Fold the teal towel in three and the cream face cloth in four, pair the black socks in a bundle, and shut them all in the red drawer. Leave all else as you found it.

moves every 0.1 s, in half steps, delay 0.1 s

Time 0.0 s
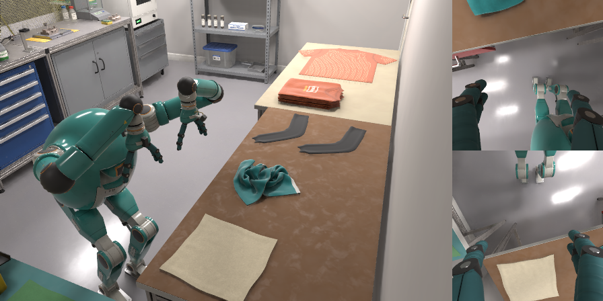C532 R424681509500600500561500579126t500425646i512574647m488574647e374656465 L459694580500600500439500421126t500575645i512426647m488426647e481670643

hold
R500496500 L500496500
R500482502e502488502 L500484500e501490496
R498466502e499472504 L498468500e498474498
R498454502e495458505 L498454502e496460499
R498446500498500500500e494450509 L500444502498500498500e495454497
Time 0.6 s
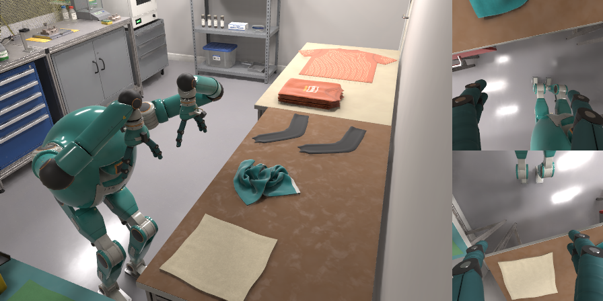C532 R423675510500600500561500579126t500425646i512574647m488574647e374653465 L459689580500600500439500421126t500575645i512426647m488426647e481667643

R500446500e494448509 L500446500e494454499
R500454500e494456507 L500456500e494456501
R500460500e495460505 L500460500e496458501
R500458500e495460505 L500458500e494456501
R500456500500500498500e495458505 L500456500e493456503
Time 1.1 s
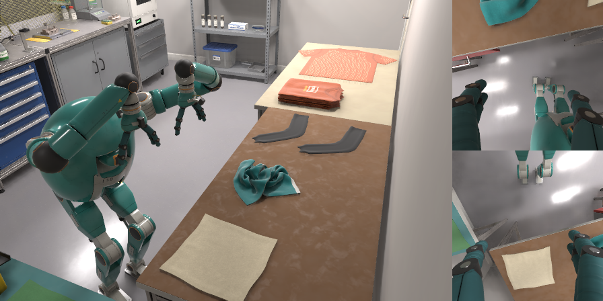C532 R423662510501600499561500579126t500425646i512574647m488574647e373640468 L459676581501600499439500421126t500575645i512426647m488426647e479655643

R500458500e495460505 L500458500e493456503
R500462500e495460505 L500460500e493458503
R502466500e495462505 L500464498e493458505
R502478498502500502500e493470503 L500476498502500500500e493462507
R503494496 L502494498502500502500
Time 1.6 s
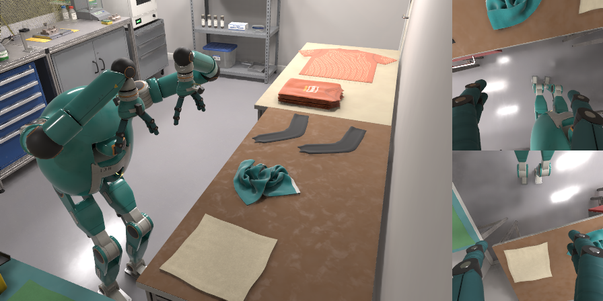C532 R423651510501600500561499579126t500425646i512574647m488574647e371629469 L459665581501600499439500421126t500575645i512426647m488426647e478643643

hold
hold
hold
hold
R499516494500508500500t500502500i500498500m500498500e489498494 L490512488500516500500t500497500i500503500m500503500e502500492
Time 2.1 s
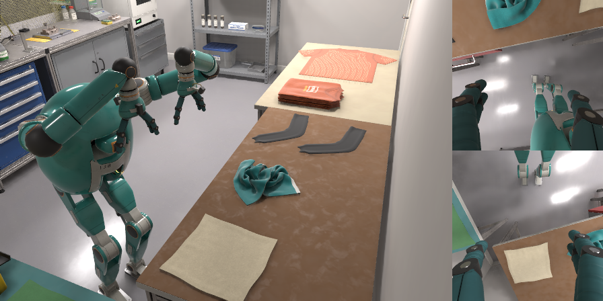C532 R424652509500600500561500579126t500425646i512574647m488574647e371627469 L459665580500600500439500421126t500575645i512426647m488426647e477641644

R500540488500516500500t500511500i500489500m500489500e476496487 L479528473500534500500t500489500i500511500m500511500e504496480
R500560480500524500500t500512500i500488500m500488500e463492482 L468542457500552500500t500488500i500512500m500512500e504490468
R499574473500530500500t500510499i500489499m500489499e457490481 L462552447500566500500t500490500i500511500m500511500e504488460
R498584469500534500500t500507499i500490499m500490499e466508479 L459560443500576500500t500493500i500511500m500511500e506492450
R498586469500536500500t500506500i500489500m500489500e474524476 L457562442500580500500t500494500i500511500m500511500e511508435
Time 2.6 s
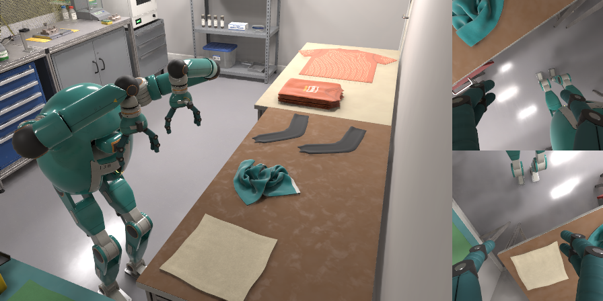C532 R424666504500600500575500566104t500438646i512560647m488560647e364626466 L452675571500600501411500454105t500562646i512440647m488440647e478640638

R498588469500536500500t500506500i500488500m500488500 L457562442498580500500t500494500i500511500m500511500e509528424
R500588471500536500500t500506500i500487500m500487500 L457564440498580500500t500494500i500511500m500511500e510542422
R500586471500536500500t500508500i500488500m500488500 L457562442500578500500t500493500i500511500m500511500e504544419
R500582471500534498500t500508500i500488500m500488500 L456560444500576500500t500492500i500511500m500511500e498544420
R499572475500528498500t500509500i500488500m500488500e489542484 L463550452500564500500t500491500i500512500m500512500e495538434
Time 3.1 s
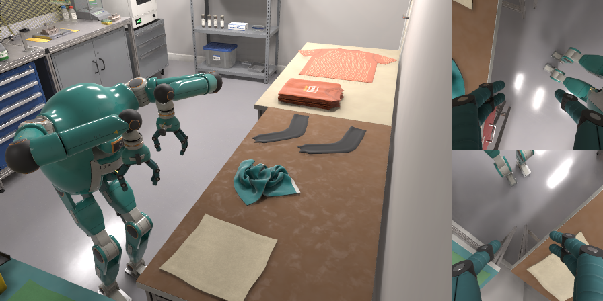C532 R423690497499600500593500537076t500448646i512542647m488542647e359634460 L440693555500600501404500526078t500552646i512457647m488457647e480647617

R498554481500522500500t500509500i500488500m500488500 L473538462498548500500t500491500i500512500m500512500e493528452
R500528490500512500500t500509500i500488500m500488500 L486520479498524500500t500491500i500512500m500512500
Rt500509500i500494500m500494500 Lt500491500i500511500m500511500
Rt500512500i500495500m500495500 Lt500489500i500506500m500506500
Rt500512500i500496500m500496500 L500498502500500502500t500488500i500505500m500505500
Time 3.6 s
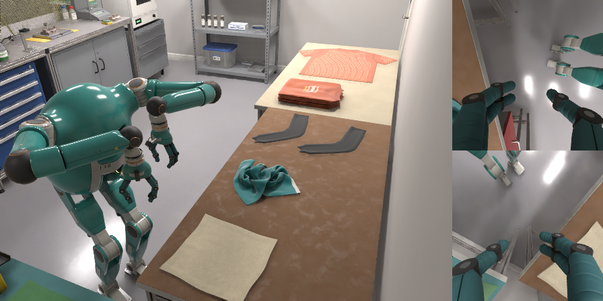C532 R423699493500600500597500524048t500462646i512527647m488527647e357641458 L435700548501600500415500553048t500538646i512474647m488474647e479653606

Rt500512500 Lt500487500
Rt500507498i500493498m500493498 L502500500500500500500t500492498i500508498m500508498
Rt500503500i500499500m500499500 Lt500496500i500501500m500501500
Rt500507498i500495499m500495499 L500500500t500498500i500499500m500499500 B501501501
Rt500515496i500490498m500490498 B506505504
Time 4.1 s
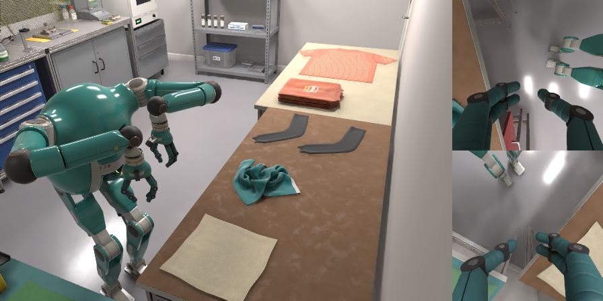C532 R423699493500600500597500524029t500475645i512521646m488521646e357641458 L435699548500600500415500553028t500525645i512480646m488480646e479653607

R500500500t500500501i500502501m500502501 B512511509
Rt500495502 B519518514
B524523518
B529528521
B533532524
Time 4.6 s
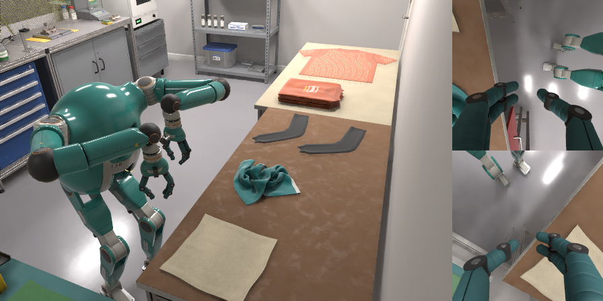C532 R440699498500600500596500529028t500477645i512522647m488522647e372641459 L449699553500600500413500549029t500524646i512477647m488477647e489653613

B536534526
B537536528
B538537528
B537536528
B536535527
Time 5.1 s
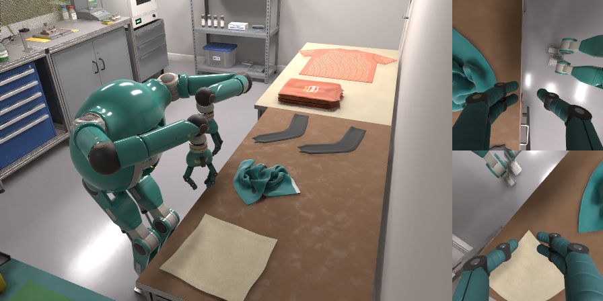C532 R476699512500600500592500539029t500476645i512522647m488522647e412641466 L480699568500600500408500540029t500524646i512477647m488477647e512653630

B534533525
B530529522
B526524519
B520519516
B514514511
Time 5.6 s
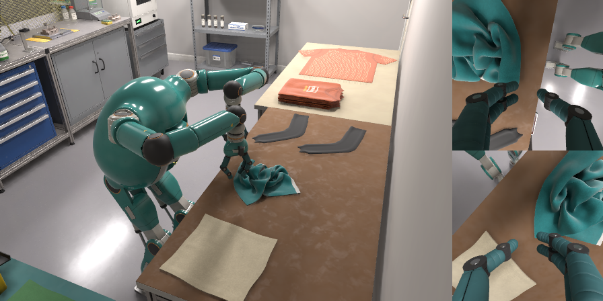C532 R505699526499600500589500546029t500476645i512522647m488522647e447641475 L504700582500600500405500532029t500524646i512477647m488477647e532653648

B508508506
hold
hold
hold
hold
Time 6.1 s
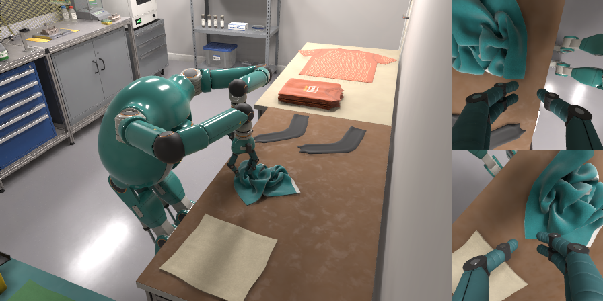C532 R510699528500600500588500548029t500476645i512522647m488522647e455641478 L508699585500600500405500531029t500524646i512477647m488477647e536653652

hold
hold
hold
hold
R502516498500502498500 L500514490
R505534495503504495500 L503534476
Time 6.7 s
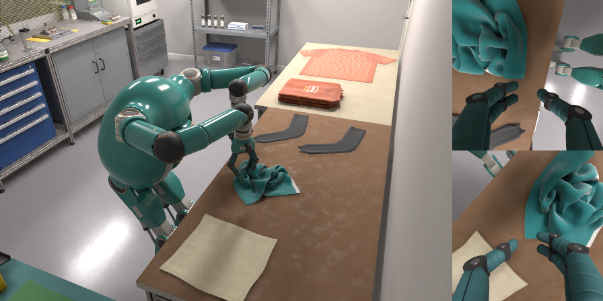C532 R510700529500600500588500548029t500476645i512522647m488522647e455641478 L508700584500600500405500531029t500524646i512477647m488477647e536653652

R506552489504506493500 L503552466
R509562487504508493500 L502560460500502500500
R506566491501506494500 L500562467
R503562495501502496500 L502560482
R502554498 L502552492498500500500
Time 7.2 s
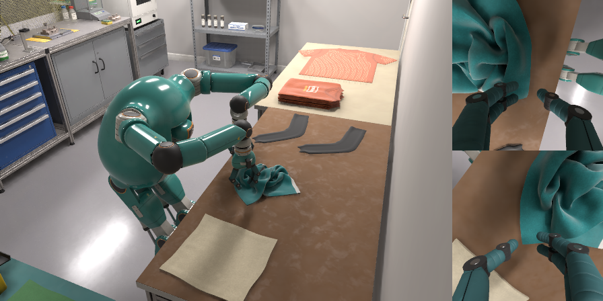C532 R511715526505600502590494543029t500476645i512523647m488523647e453648475 L509714576500600501405500531029t500524646i512477647m488477647e536661645

R502546500 L500544498
R500530500500502498500 L500528500
R500516500 L500514500
R500506500500500500500 L500506500
R500506500 L500506500
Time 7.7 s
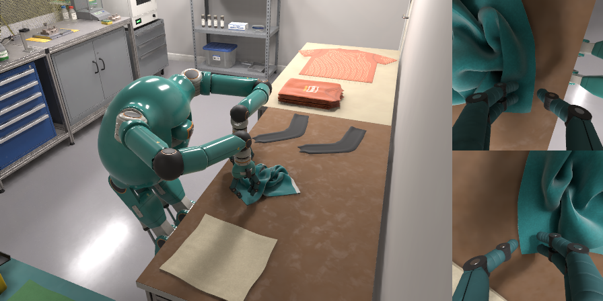C532 R512723526507600503590493542029t500476645i512523647m488523647e453653475 L509723576500600500405500531029t500524646i512477647m488477647e536667645

R500504500 L500504500
R500502500
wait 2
R500502500 L500502500
R500504500 L500504500
R500506500 L500506500
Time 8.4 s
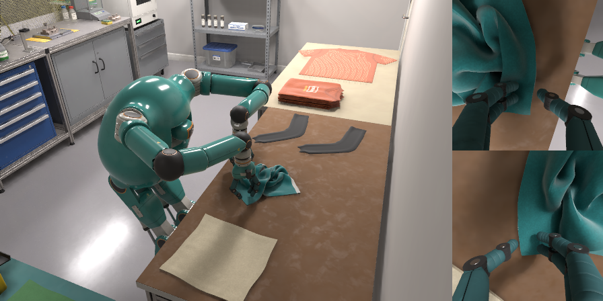C532 R512724526506600503590493543029t500476645i512523647m488523647e454654475 L509724576500600500405500531029t500524646i512477647m488477647e536668645

R502506500 L500506500
R502508500 L500506500
R500508500 L500506500
R500506500 Lm500499500
hold
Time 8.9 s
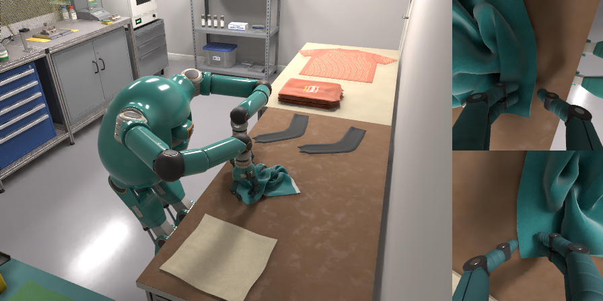C532 R512726526506600503590493543029t500476645i512523647m488523647e454655475 L509725576500600500405500531029t500524646i512477647m488478646e536668645

hold
L500502500i500499500
R500502500 L500504500
R500506500
R500510500 L500506500
R502510500 Lm500499501
R502510500
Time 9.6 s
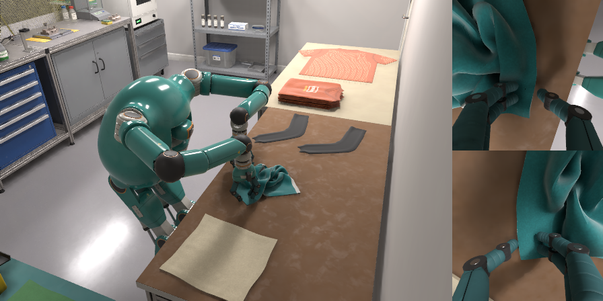C532 R512727526506600503590493543029t500476645i512522647m488522647e454656475 L509725576500600500405500531030t500524646i512477646m488477646e536669645

R500510500i500501500m500501500 L500506500
hold
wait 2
L500506500498500498500i500500501
Rt500500501i500501500m500502500 L500508500497500493500
L498506502498500491500m500498501
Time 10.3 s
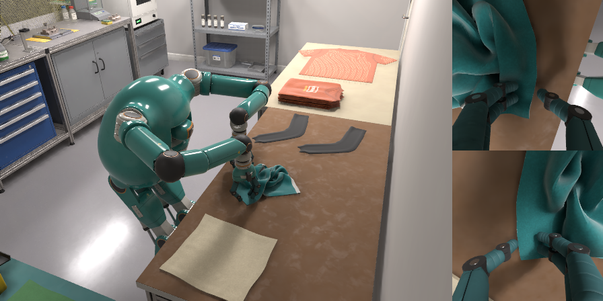C532 R512727526506600503590493543029t500476645i512522646m488522646e454656475 L509726575502600499405502531030t500524646i512477646m488477647e536669645

Ri500502500 L498506502498500491500
L500508502497500493500
L500506500499500496500
Rt500499501i500501501m500501501 L500506500500500498500
Lm500498500
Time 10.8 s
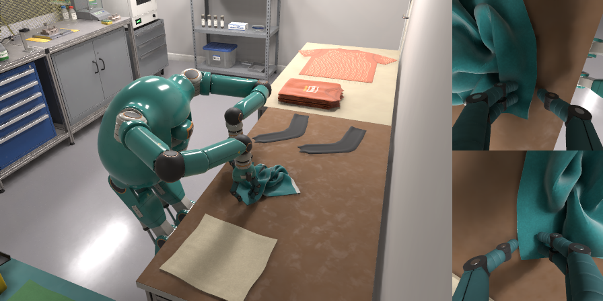C532 R512727526506600503590493543030t500477645i512523646m488523646e454656475 L508726576510599497406510531030t500524646i512477647m488477647e536669644

hold
hold
Rt500502500i500498500m500498500 Lt500497500i500503500m500501501
R502508500t500505500i500495500m500495500 L500504502t500494500i500506500m500504501
R505508503m500495500 L498504502
R507506504t500505500i500495500m500495500 L496506501t500494500i500506500m500505500
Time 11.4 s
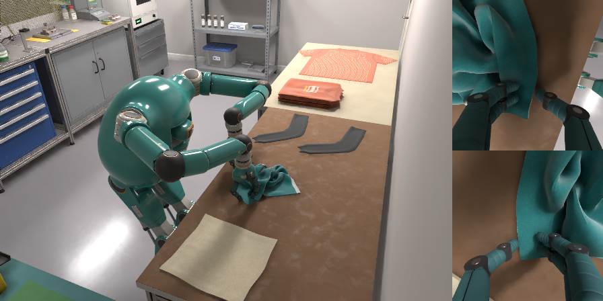C532 R512727527506600503590493543025t500479646i512521647m488521647e454656475 L508726576510599496406511531024t500520646i512479647m488478647e536669644

R505506503t500505500i500495500m500495500 L493506503t500494500i500506500m500506500
R504506503t500505500i500495500m500495500 Lt500494500i500506500m500506500
R504506503t500505500i500495500m500495500 L495506503t500494500i500506500m500506500
R506506501t500505500i500495500m500495500 L493506503t500494499i500507499m500506499
R506506501t500505500i500496500m500496500 L493508505t500493499i500507499m500507499
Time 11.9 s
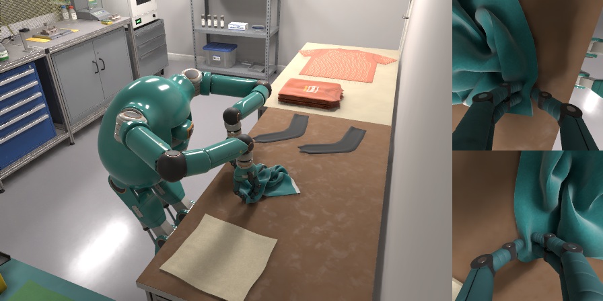C532 R514727527507600503590493543011t500486645i512514646m488514646e455656476 L507726576510599496406511531013t500513646i512484648m488483647e536669644

R504506501t500505500i500496500m500496500 L493508503t500493499i500502499
R504506501t500505500i500496501m500496501 L495506503t500496498i500504498m500503499
R504506501t500505500 L493506503t500488494i500511496m500509497
R505508503t500506499i500495500m500496500 L495506503t500480489i500518493m500516493
Rt500502499i500494500m500495500 L495506503t500478488i500520493m500518493
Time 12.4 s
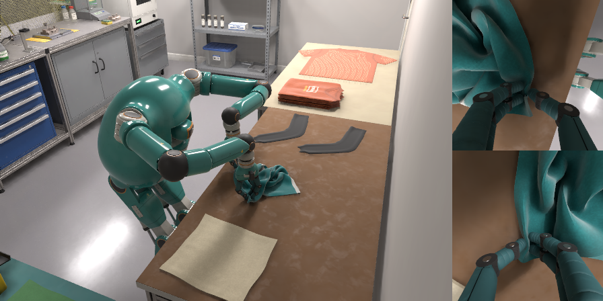C532 R515727528507600503590493543002t500489647i512509647m488509647e457656477 L506726576510599496406511531002t500507644i512488646m488488646e536669644

R502508500i500494500m500494500
Ri500499499 L500506502
R498508500m500493499 Li500516493
Rt500512495i500493497m500493497
Rt500520491i500485494m500488493
Rt500526486i500480491m500482490
hold
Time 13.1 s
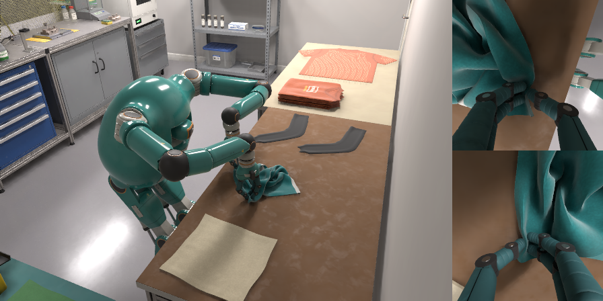C532 R516727528507600503590493543000t500489647i512506647m488505647e457656477 L506726576510599496406511531000t500507644i512490646m488489646e536669644

Rm500482491
hold
R493494503500508500500 L501496504500500500500
R482474507500522498500 L502476509500502498500
R471446514499536496500 L504450513500504498500
R459424520499550494500 L505426515498506498500
R452410525500560492500 L507412518499506496500
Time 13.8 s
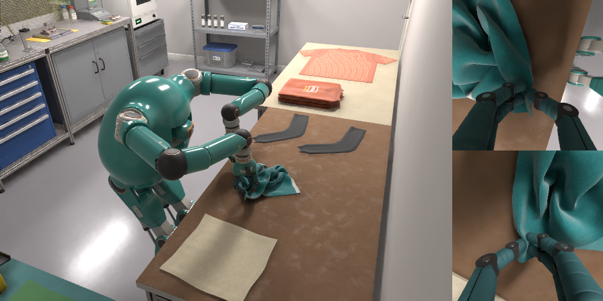C532 R512721530509600502595491529000t500489646i512505647m488505647e455653476 L506721578511599496406512533000t500507644i512490646m488489646e536666645

R451406523500562492500 L507408518499506494500
R455404521500556492500e483438503 L505408515497506493500e497434514
R459402520500548490500e486434507 L503406515498504491500e493414517
R463400519498538489500e486438509 L501400516498504489500e490412520
R468396518498530487500e485440513 L501398515496504489500e483418521
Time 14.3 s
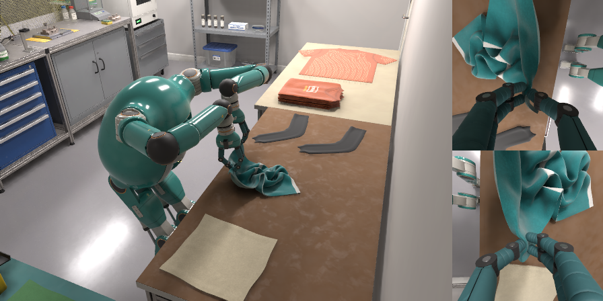C532 R500696535517598495596482478000t500490646i512505646m488505647e450638475 L508696582517598493409518537000t500507644i512490646m488489646e536648650

R473396515496520487500e485442515 L499400514494502489500e479414524
R477396512495512487500e485444515 L497396514495500487500e471412523
R479394512493508484500e482444517 L495394513493500484500e464410525
R482396511493504484500e482448519 L496396511493500482500m500515493e461418523
R484394509493500484500e482450519 L496396511493500482500e456422526
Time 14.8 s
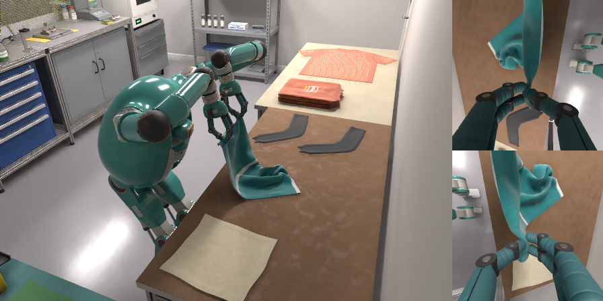C532 R493667539529595487587468463000t500490646i512505646m488505647e445622479 L508667586529595487413531538000t500507644i512490646m488489646e529624656

R484394507493500484500 L496394511493500482500e456430524
R484394509491500482500 L496392511493500482500
R484396509491500482500 L496396511493500482500
R484394509493500482500 L496394511491500482500
R484396509493500484500 L496394511493500482500e466460505
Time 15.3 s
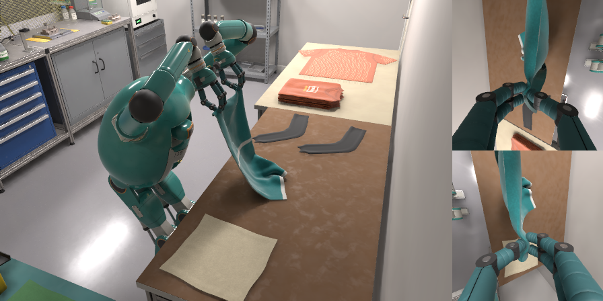C532 R489638541544588481581452465000t500490646i512505646m488505647e440609485 L507638589544588481419548535000t500506644i512490646m488489646e519607661

R484398509491500484500 L494396511493500482500e464460505
R484400507491500484500 L494400511493500482500e467464501
R487414505493500484500 L496416509493500484500e469470504
R491436504496500489500 L498438508494500489500e472474509
R495462503497500493500 L499462504e480482508
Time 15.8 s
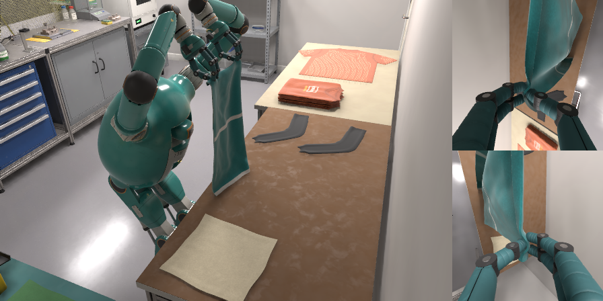C532 R486611543556579476573439469000t500490646i512505647m488506647e437599493 L506611592556579476428562532000t500506644i512489646m488489646e510597662

L500484502
L502498500500500498500
R502500498
L500500500
hold
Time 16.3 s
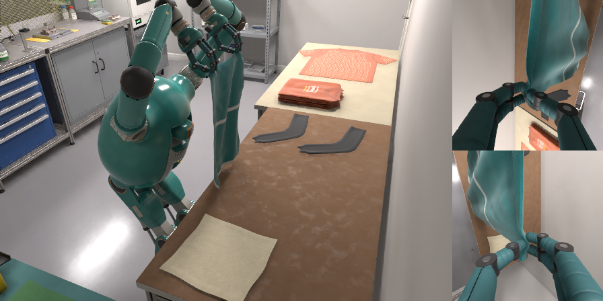C532 R485606544559577475571436470000t500490646i512505647m488506647e435596495 L506606592559577475430564531000t500506644i512489646m488489646e507595663

hold
hold
hold
hold
hold
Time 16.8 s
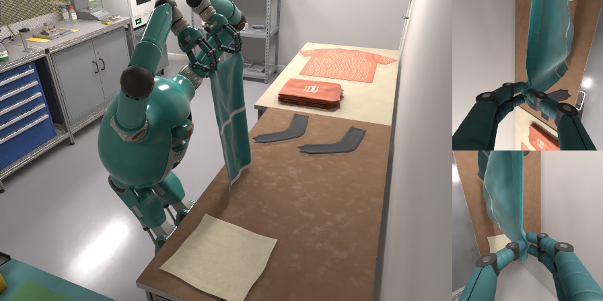C532 R485606544559577475571436470000t500490646i512505647m488506647e435596495 L506606592559577475430564531000t500506644i512489646m488489646e507595663

R518514491 L518514491
R538528483e505516485 L538528483
R554542476 L558542475
R561548471 L565548472
R563554472 L563554472
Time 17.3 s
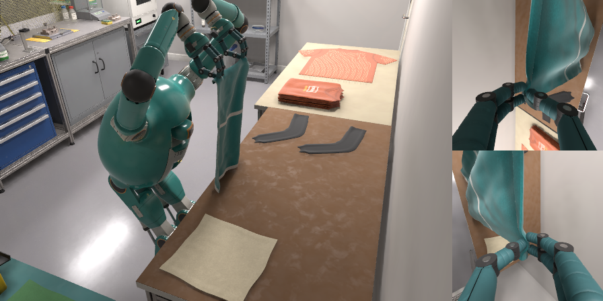C532 R492611541558577475571436470000t500490646i512505647m488506647e436599492 L513611589559577475430564531000t500506644i512489646m488489646e511599663

R560558473 L560556473500500502500
R558562473500502500500 L560560473
R558562473 L558562475e524532503
R560562475502500500500 L558562475500500502500e522530502
R558560475 L558560475
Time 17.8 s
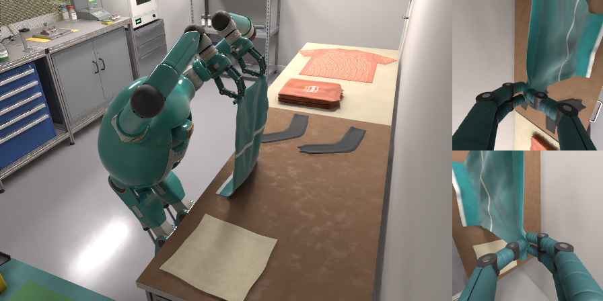C532 R509627533558577474571437469000t500490646i512505647m488506647e442609487 L530627582558578475429563531000t500506644i512489646m488489646e519608662

R558562473502500502500 L558562473
R558562473e516530489 L558562475500500500500
R558562475 L558560475500500502500
R558562475500500500500 L558562475502500502500
R558562475 L556562475
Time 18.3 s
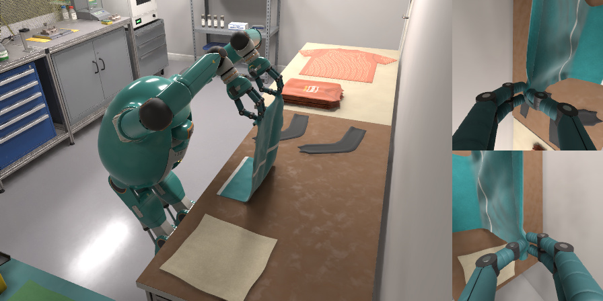C532 R524644526556579475572438469000t500490646i512505647m488506647e448618484 L546644575557579475428562531000t500506644i512489646m488489646e525617660

R558562473502500502500 L558562473500500502500
R556562475 L558560475500500502500
R558562475 L558562475
R558562475500500500500e522528502 L558562475500500500500
R558562473502500500500 L558562473
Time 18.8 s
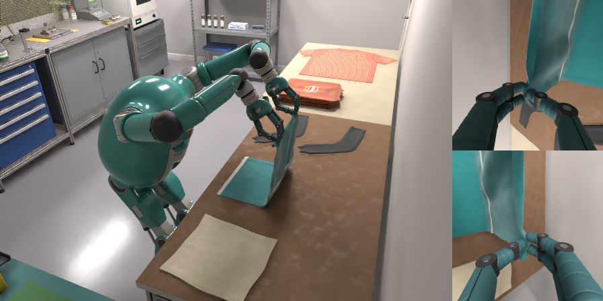C532 R540661520555580476573440468000t500490646i512505647m488506647e455627483 L561661569555580477426560531000t500506644i512490646m488489646e530627656

R558562473 L558562473500500502500
R558564473500500502500 L558562473
R558562475500500502500 L558560475
R556562477 L556560475500502500500e507526467
R556562475502500500500 L556560475500502502500e507532467
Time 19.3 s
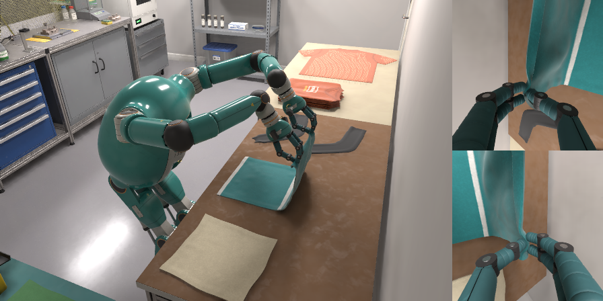C532 R556678513553581476574442468000t500490646i512505647m488506647e463637486 L577678562554581477425559531000t500506644i512490646m488489646e534637649

R554558474 L554556476500500502500e505532464
R545550479 L547550481e502528468
R531530486500500500500 L534530484e501520476
R514518493 L516518493
R504508499
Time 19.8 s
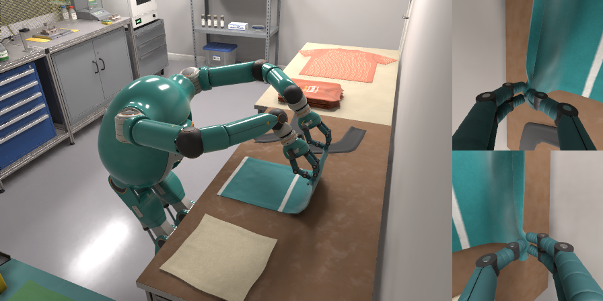C532 R569692507553582477575443467000t500490646i512505647m488506647e470645490 L590692556553582477425557532000t500506644i512490646m488489646e535644640

hold
hold
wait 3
L500500500
hold
R487504504498500498500 L489506504
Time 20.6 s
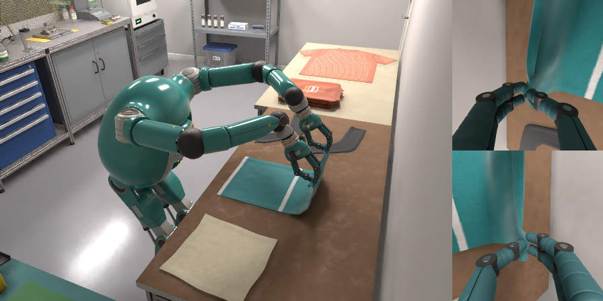C532 R569693507552582477575443467000t500490646i512505647m488506647e470645491 L591693556553582477425558532000t500506644i512490646m488489646e535645640

R469512510497500495500 L470514508499502496500
R450522516497502493500 L452520515498502491500
R434528521496502491500e464500464 L439526520496502491500
R430532523494502489500e464502466 L434534523496504491500
R432536523494502489500e469510471 L436540524496504491500
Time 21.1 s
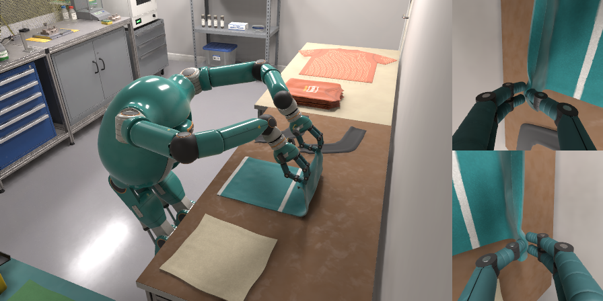C532 R559697510556579474572438468000t500490646i512505647m488506647e464646484 L581697558557578475428562532000t500506644i512489646m488489646e535645647

R438542522496502489500e478516479 L441542521496502491500
R445548521496502491500 L447548520496500491500
R451550519496502491500 L453552519496500489500
R458554518496500491500 L457554520496500491500
R462556517496500491500 L462556519498500491500
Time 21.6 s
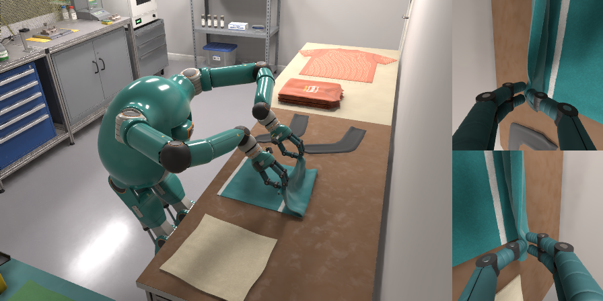C532 R543708516564571470565430470000t500490646i512505647m488506647e458651478 L566708564563571470435570530000t500506644i512489646m488489646e536651654

R464556517496500491500 L464554517498500491500
R468550516496500491500 L468550516496500491500
R475540513495500493500e504526503 L475540513495500493500
R484524507 L484526507
R493510503 L493510503
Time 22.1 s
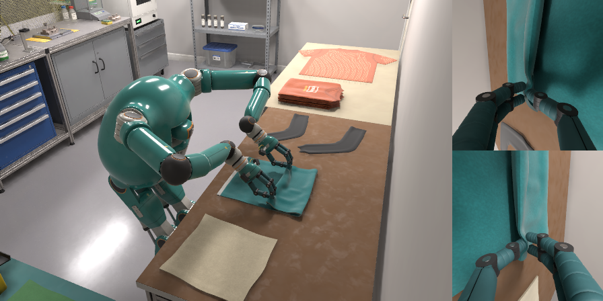C532 R534722520569565468559424473000t500490646i512505647m488506647e458660478 L557721568569565468441576527000t500506644i512489646m488489646e536661656

R498504500500500500500
hold
R500500500
Rt500520489i500486492m500486492 Lt500485492i500513494m500512494
Rt500505496i500500498m500499497 Lt500499498i500502498m500502498
Rt500490499i500514500m500513499 Lt500514501i500491500m500491500
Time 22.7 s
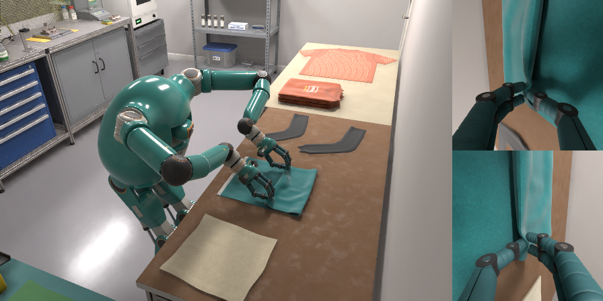C532 R533723520569564468558423473000t500490646i512506647m488506647e458661478 L556723569569565468441576527000t500506644i512489646m488489646e536661656

Rt500486500i500517500m500516500 Lt500518502i500488501m500488501
Rt500484501i500516500m500517501 Lt500518502i500487501m500488501
Rt500492501i500508501m500509501 Lt500509501i500493501m500494501
Rt500498500i500503500m500503500 Lt500502500i500498500
hold
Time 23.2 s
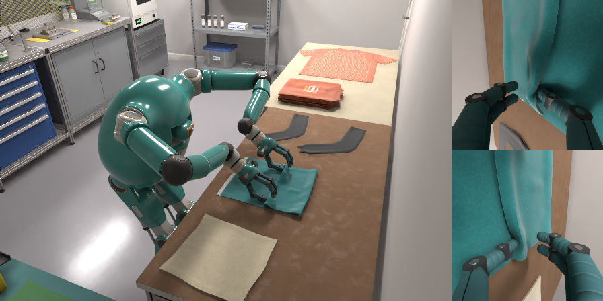C532 R533723520569564468558423473031t500476645i512523647m488523647e458661478 L556723569569565468441576527031t500524646i512477647m488477647e536661656

hold
L498500502
R498500502
hold
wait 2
R491498504 L491498504
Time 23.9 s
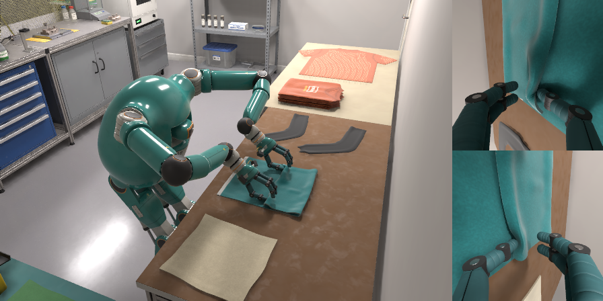C532 R533723521569564468558423473030t500476645i512523646m488523647e458661478 L556723569569565468441576527030t500524646i512477647m488477647e536661656

R477494512502500502500 L477494512502500502500
R466488518505500507500 L466490518503500505500
R462486519504502509500 L463486521505500507500
R455484521507502516500e498476498 L458484524507500514500
R449480522511500525500e493464494 L453480531512500523500
